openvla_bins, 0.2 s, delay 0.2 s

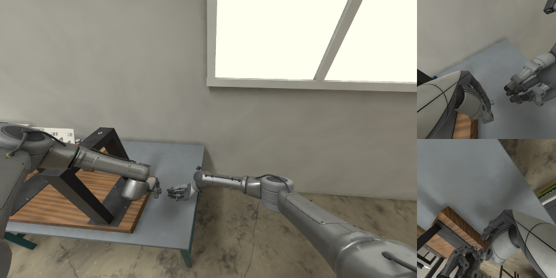R -212 296 776, -99 3 -14, -6 80 60, 18, tips 16 33 135, 25 68 135, 7 68 135, -11 43 71. L -281 302 774, 9 80 59, 15 58 -80, 0, tips 19 -44 122, 20 -58 123, 7 -49 68, -11 -47 60. Base. Head -2 37. Camera 1491, 0 -79 -61

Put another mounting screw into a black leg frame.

128 128 128 128 129 129 45 128 128 128 128 128 128 128 128 128 128 128 128 128 128 128 128 128 128 1 128 128 128 128 128 128 128 128 128 128 128 128 128 128 128 128 128
